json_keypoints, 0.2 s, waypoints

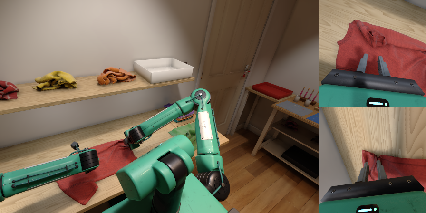R 577 -114 54, 62 0 -78, -78 -1 -62, 22. L 530 152 66, 65 10 -76, 16 -99 0, 29. Base. Camera -118 170 757, 70 -51 -51, -56 -83 7
{"right": {"points": [502.2, -113.7, 148.5, 593.1, -113.2, 67.4, 560.1, -113.8, 41.3]}, "left": {"points": [452.1, 139.6, 156.6, 533.6, 127.5, 66.1, 525.9, 175.7, 65.8]}, "base": [0.0, 0.0, 0.000]}

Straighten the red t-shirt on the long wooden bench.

{"right": {"points": [499.6, -113.1, 154.6, 589.9, -112.9, 72.8, 556.7, -113.5, 47.0]}, "left": {"points": [448.9, 139.7, 164.2, 529.5, 127.0, 72.9, 522.1, 175.3, 72.7]}, "base": [0.1, 0.4, 0.000]}
